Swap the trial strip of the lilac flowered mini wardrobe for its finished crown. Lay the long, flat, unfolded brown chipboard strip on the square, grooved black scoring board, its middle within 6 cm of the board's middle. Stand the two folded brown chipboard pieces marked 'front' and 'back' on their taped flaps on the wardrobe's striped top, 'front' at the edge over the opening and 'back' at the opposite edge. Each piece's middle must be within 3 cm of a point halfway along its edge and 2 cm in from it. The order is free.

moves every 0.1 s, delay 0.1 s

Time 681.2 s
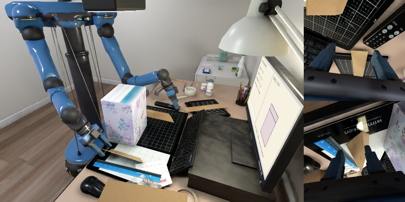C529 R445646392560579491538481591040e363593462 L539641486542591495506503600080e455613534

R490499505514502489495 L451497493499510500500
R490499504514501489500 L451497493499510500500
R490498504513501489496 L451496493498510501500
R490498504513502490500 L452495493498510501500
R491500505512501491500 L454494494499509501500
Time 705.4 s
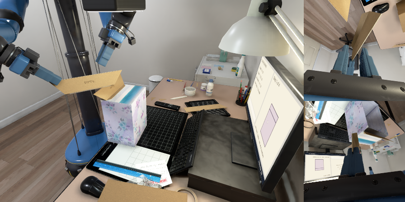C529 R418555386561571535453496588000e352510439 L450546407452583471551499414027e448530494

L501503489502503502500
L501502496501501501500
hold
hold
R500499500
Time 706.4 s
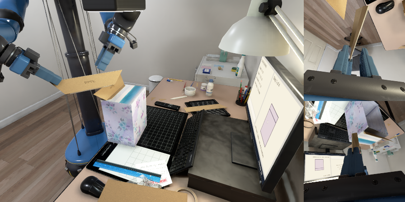C529 R418555386561571535453496588000e352510439 L450548402448582475547504412027e450521488

L496511499
L496512499
L496512499
L497509499
L498506499
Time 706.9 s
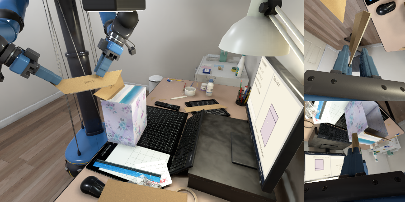C529 R418555386561571535453496588000e352510439 L448555402448582475547504412027e449523489

hold
hold
L500499501500500500473
hold
hold
L499500500
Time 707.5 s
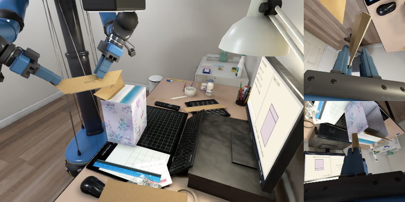C529 R418555386561571535453496588000e352510439 L448556402448582476547504412025e449523489

hold
hold
hold
hold
R500500500500500500528
hold
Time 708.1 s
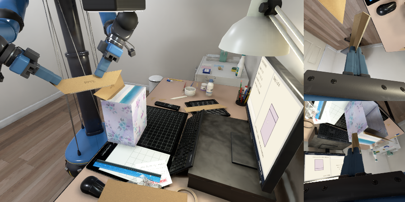C529 R418555386561571536453496588000e352510439 L447556402448582476547504412000e449523489

hold
hold
hold
hold
R499498500 L501499501
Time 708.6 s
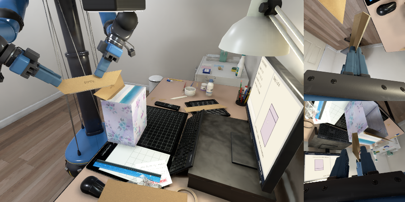C529 R418555386561571536453496588028e353510439 L447556402448582476547504412000e449523489

R497495499 L503499502
R493492497 L505500503
R489488494 L507501505501499501500
R487484493499500500500 L511503509502497502500
R485483494498501501500 L514505513503494504500
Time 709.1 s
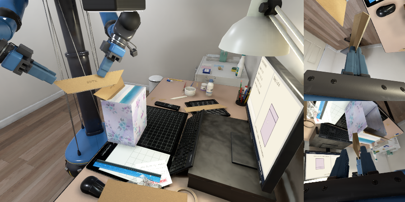C529 R415550384561571535453497588028e351509438 L450556403447581476549505413000e450524489

R485485495496503503506 L517506516504492505500
R487487497493504505500 L519507518506490507500
R488489500490505507513 L520510519507488508500
R490491502488506508500 L521510520507487508500
R490492503488506508518 L521510521507487509500
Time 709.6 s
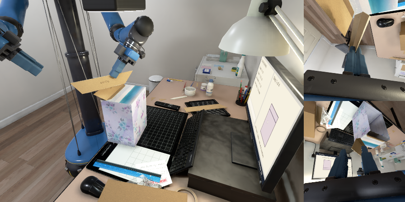C529 R407543382556580521460505591039e348517441 L460561412443577473562521425000e455529496

R490492503487507508500 L521510520507488509500
R490492502487507509511 L521511520507488509500
R490493502487507509500 L520511520507487509500
R490492503487507509509 L520511520507487508500
R489492503487507509500 L521510519507487508500
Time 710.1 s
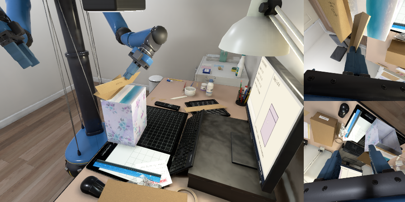C529 R401539383543590492470523593068e349528449 L472567424437571468573541446000e460534505

R490492502488506508507 L521510519507487509500
R492493502490505507500 L521510519507488508500
R494494502493504505503 L519510518506489507500
R495496501495503503500 L516509515506490507500
R497499500497502502500 L512507511505492505500
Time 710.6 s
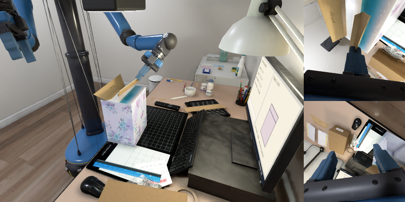C529 R397535384530591471476537590080e352533455 L483573434434565462575558470000e465537513

L508504507503495503500
L504502504501498502500
L502500502500499501500
hold
R500499501
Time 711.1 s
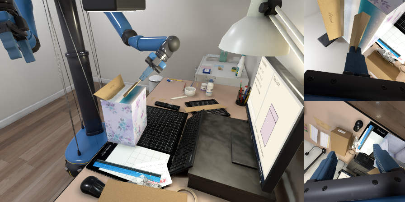C529 R396535384529591469477538589080e352534456 L486574437434563460574563477000e467538515

hold
L500500500
L499502500500500499500
L499505500500500498500
L499509500
L499511500500500499500
L500512501
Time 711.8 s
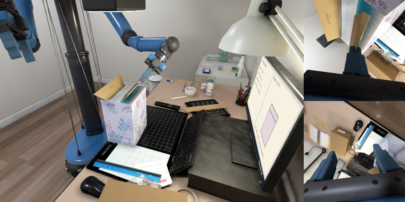C529 R396535384529591469477538589080e352534456 L486577437435565460575562477000e466538515

L500511501500500499500
L500509500
L500506500
L499506501
L499506501
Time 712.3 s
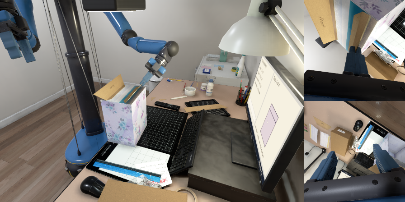C529 R397535384529591469477538589080e352534456 L486581437435565460576561477000e467538515

hold
hold
L499505500500500500500
L499504500501500501500
L499503500501500501500
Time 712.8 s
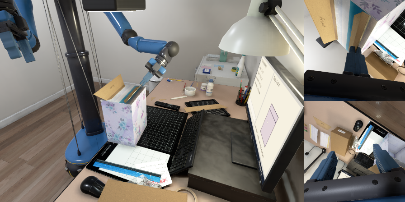C529 R396535384529591469477538589080e352534456 L486581437435564460575562477000e467538515

L499503501500500501524
L499503501500500500500
hold
hold
L500501500
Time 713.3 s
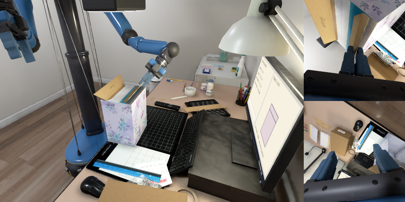C529 R396535384529591469477538589080e352534456 L486582437434564460574563477016e467537515

hold
hold
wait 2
L502497500
L504495501500500500503
L507491502
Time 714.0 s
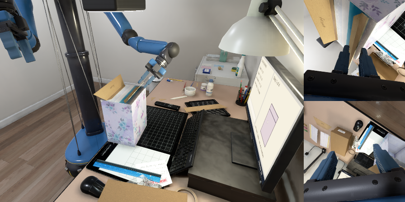C529 R396535384529591469477538589080e352534456 L487582437434564460574563477024e467537515

L509488503500499499506
L510486504501498496500
L509487505501497493512
L506489507501496490500
L504492508502494487507
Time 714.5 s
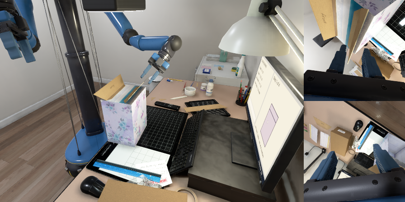C529 R397535384529591469477538589080e352534456 L492576438439568459579558480036e468538516

L503493508503493486500
L503494509503493485509
L503494509502493484500
L503494509502493484509
L503494510503493484500
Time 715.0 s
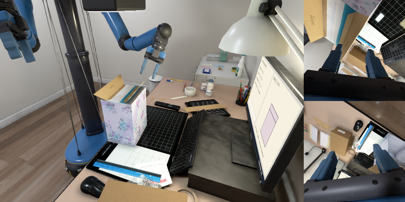C529 R396535384529591469477538589080e352534456 L494572443466583456594535494052e459547522

L502494510503493484510
L502493510502493484500
L503493509502493485506
L503493509502493487500
L502494508502495488503
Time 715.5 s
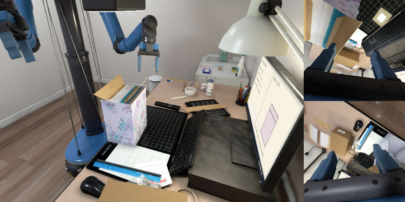C529 R396535384529591469477538589080e352534456 L496568449499591457600505508077e449553526

L502496505502497491500
L501498503501498495500
hold
L500499500500499499500
L500499500
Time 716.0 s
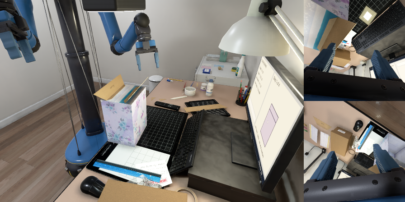C529 R396535384529591469477538589080e352534456 L496566451514590460599491514080e445555528

hold
hold
hold
hold
hold
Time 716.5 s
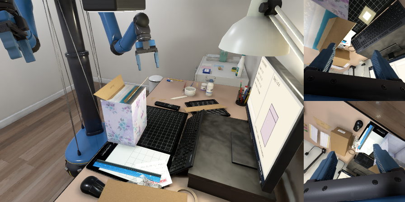C529 R396535384529591469477538589080e352534456 L496566451515590460598490515080e445555528

hold
hold
hold
hold
hold
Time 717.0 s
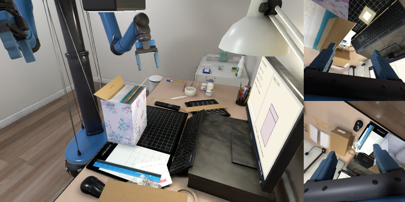C529 R396535384529591469477538589080e352534456 L496566451515590460598490515080e445555528

done
